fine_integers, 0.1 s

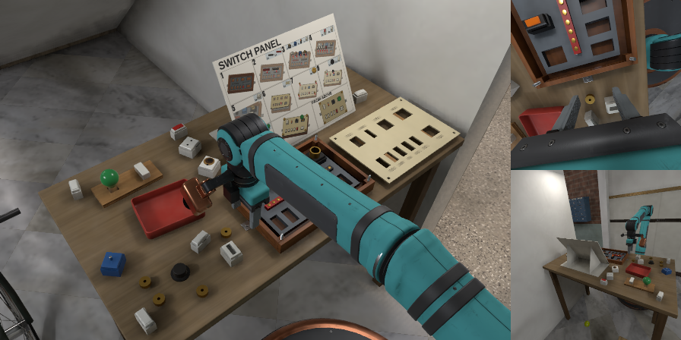R 378 -89 923, 0 -1 -100, -97 25 0, 59. Base. Camera -13 387 1710, 42 -55 -72, -78 -62 2
37812,-8949,92304,19177,-24790,132,5903,0,0,0

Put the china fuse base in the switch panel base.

36511,-3566,91353,19118,-24921,49,5903,4,10,0
